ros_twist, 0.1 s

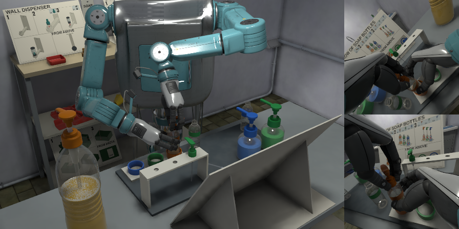R 471 0 83, -41 72 -57, 89 46 -5, 36, tips 15 20 124, 24 72 125, 7 71 126. L 466 5 135, 1 0 -100, -93 -37 -1, 13, tips 16 -32 124, 24 -59 125, 5 -61 125. Base. Camera 1445 -40 707, -88 4 -48, 6 100 -2

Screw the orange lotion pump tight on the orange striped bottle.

right_twist: {linear: {x: 0.000, y: 0.000, z: 0.000}, angular: {x: 0.00, y: 0.00, z: 0.00}}
right_gripper: {position: 0.031}
right_thumb: {thumb_x: 0.000, thumb_y: -0.019, thumb_z: 0.001}
right_index: {index_x: 0.000, index_y: -0.018, index_z: 0.000}
right_middle: {middle_x: 0.000, middle_y: 0.000, middle_z: 0.000}
left_twist: {linear: {x: 0.002, y: -0.001, z: -0.007}, angular: {x: -0.02, y: -0.02, z: -0.50}}
left_gripper: {position: 0.001}
left_thumb: {thumb_x: 0.000, thumb_y: 0.000, thumb_z: 0.000}
left_index: {index_x: 0.000, index_y: 0.000, index_z: 0.000}
left_middle: {middle_x: 0.000, middle_y: 0.000, middle_z: 0.000}
cmd_vel: {linear: {x: 0.000, y: 0.000}, angular: {z: 0.00}}
